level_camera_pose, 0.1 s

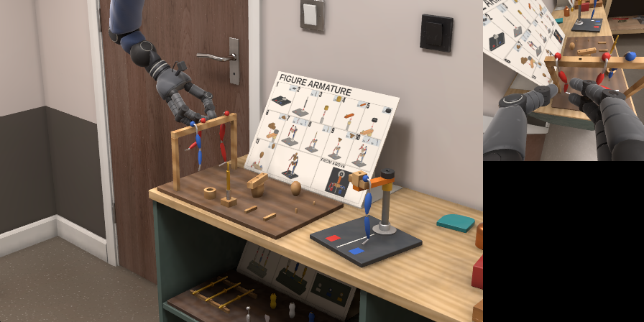R -109 663 2108, 68 62 -40, -61 17 -78, 20, tips 0 -22 176, 15 20 178, -15 20 178. Base. Camera 825, 0 35 94, 100 1 0
R473666777568562460439517422020t500500500i500500500m500500500 B500500500

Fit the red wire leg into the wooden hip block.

hold
